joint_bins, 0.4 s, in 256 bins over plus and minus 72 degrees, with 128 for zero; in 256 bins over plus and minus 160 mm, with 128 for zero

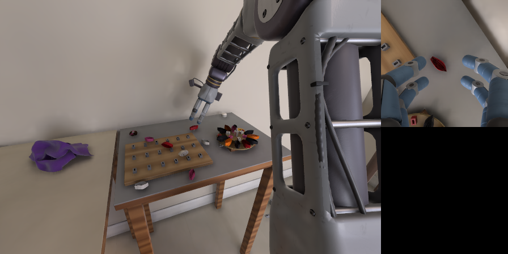R joints 16 22 89 23 62 8, 908 -74 68, 22 30 -93, 83 -55 2, 53, tips 18 -35 147, 18 35 147, -18 35 147, -18 -35 146. Torso joints 125. Base. Head -19 28. Camera 327 160 344, 83 -29 -47, -33 -94 0

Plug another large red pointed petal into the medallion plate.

118 136 112 96 145 90 109 128 128 128 128 128 128 128 128 128 128 128 128 128 128 128 128 128 128
